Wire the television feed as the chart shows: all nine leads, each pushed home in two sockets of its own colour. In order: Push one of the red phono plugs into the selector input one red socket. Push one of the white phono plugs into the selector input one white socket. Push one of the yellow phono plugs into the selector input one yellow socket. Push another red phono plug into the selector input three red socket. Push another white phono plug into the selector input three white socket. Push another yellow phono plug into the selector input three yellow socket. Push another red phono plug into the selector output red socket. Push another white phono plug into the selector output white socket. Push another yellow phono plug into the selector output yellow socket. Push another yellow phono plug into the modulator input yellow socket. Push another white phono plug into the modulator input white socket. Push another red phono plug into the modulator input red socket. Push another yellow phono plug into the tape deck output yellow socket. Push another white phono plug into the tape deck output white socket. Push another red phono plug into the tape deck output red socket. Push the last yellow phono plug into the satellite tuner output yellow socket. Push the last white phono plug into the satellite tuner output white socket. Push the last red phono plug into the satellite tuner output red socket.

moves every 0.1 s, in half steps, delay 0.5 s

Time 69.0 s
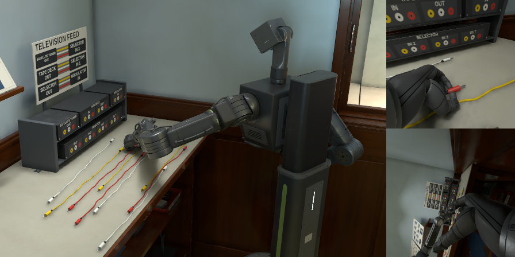C521 R573714781435450443428518567080t513489603i518589604m504590605r490590602l477587586e665713736 L442730772515584553596500472003t515473590i515452592m505464562r492466555l482467550e473681670

hold
Lt500495499m500500498r500500498l500500498
L503500499
L503494499
L502486501
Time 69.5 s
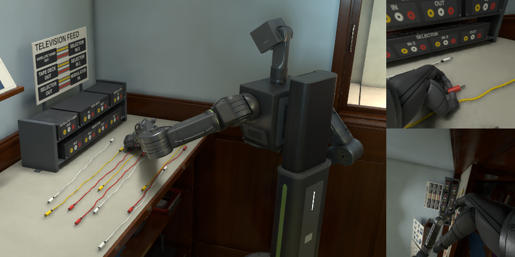C521 R573714781435450443428518567080t513489603i518589604m504590605r490590602l477587586e665713736 L442730772515584553596500472002t515473590i516453591m505464558r492466552l483467547e473681670

L500478500i501505498m500499499r500499499l500499499
L500472500t500496498i501504498m500499500
L501460496t500497499m500499501r500499500l500499500
L497448495499498497500m500500502l500500501
L493440489497486491500r500500501
L489440484495474484500i500503499
